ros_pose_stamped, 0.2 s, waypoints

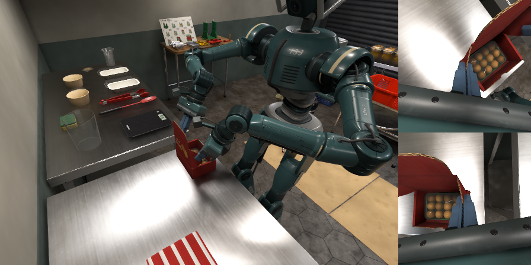R 541 -17 116, 50 15 -85, 26 -97 -2, 1. L 549 143 119, 35 -41 -84, -72 -69 4, 1. Base. Camera 781 604 606, -36 -71 -60, -89 45 0
right_pose: {position: {x: 0.5415, y: -0.0167, z: 0.1159}, orientation: {x: -0.954, y: -0.123, z: -0.270, w: 0.044}}
right_gripper: {position: 0.0011}
left_pose: {position: {x: 0.5488, y: 0.1429, z: 0.1194}, orientation: {x: 0.885, y: -0.370, z: 0.252, w: 0.128}}
left_gripper: {position: 0.0007}
base: {forward: 0.0000, left: 0.0000, turn_left: 0.000}

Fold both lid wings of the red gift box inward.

right_pose: {position: {x: 0.5455, y: -0.0258, z: 0.1149}, orientation: {x: -0.926, y: -0.259, z: -0.258, w: 0.095}}
right_gripper: {position: 0.0000}
left_pose: {position: {x: 0.5478, y: 0.1405, z: 0.1174}, orientation: {x: 0.896, y: -0.344, z: 0.256, w: 0.116}}
left_gripper: {position: 0.0000}
base: {forward: 0.0001, left: 0.0000, turn_left: 0.000}
